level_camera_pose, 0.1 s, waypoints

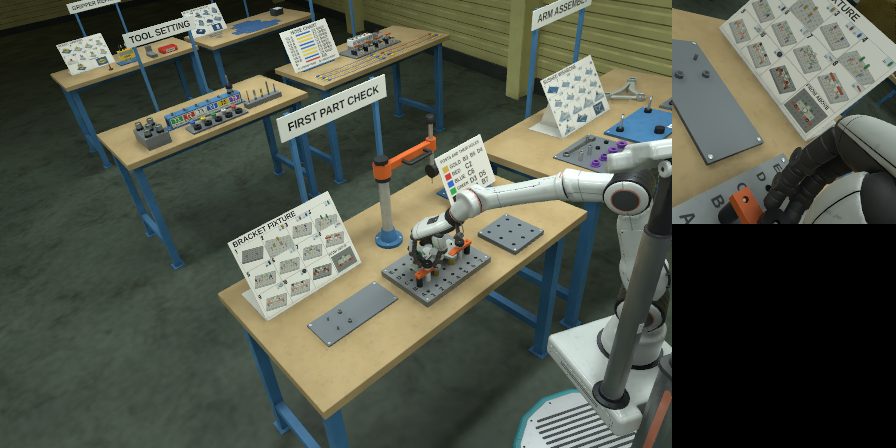R 153 1106 1287, -4 100 1, -91 -4 41, 27, tips 19 38 177, 35 88 178, 9 84 178, -14 61 80, -31 59 72. Base. Camera 1211, -8 57 81, 99 14 0
R538776572496600501409496541027t500500500i500500500m500500500r500500500l500500500 B500500500

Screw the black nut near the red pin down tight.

R538777571496600501409496542031t501497500i500503500m500503500l501499501
